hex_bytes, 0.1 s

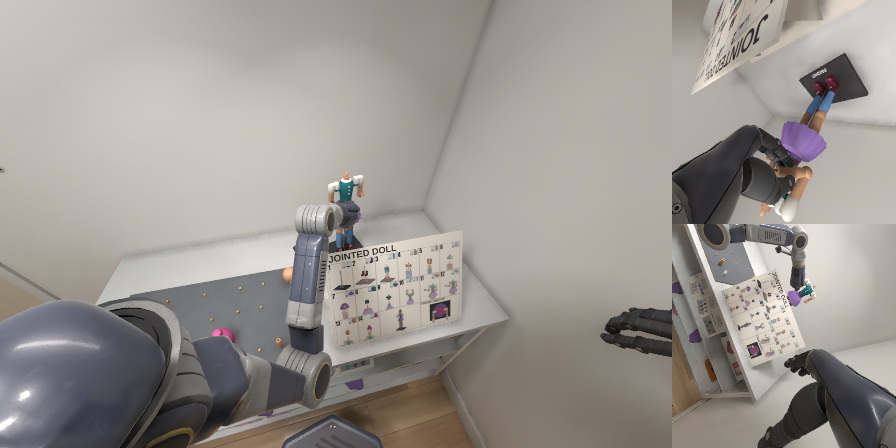R 455 355 90, 26 94 22, -62 0 78, 96, tips 15 -12 123, 21 106 124, 4 106 125, -13 107 122, -28 104 102. L 0 428 545, -18 18 97, -79 -62 -3, 8, tips 14 -34 124, 24 -56 125, 6 -58 125, -10 -43 56, -22 -42 51. Base. Camera 729, 0 68 74, 100 0 0

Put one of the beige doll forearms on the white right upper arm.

800800800800800800000800800800800800800800800800800800800800800800800800800800800800FFF7FD81C80E8087F18097FF7DF816800800800800800800800800800
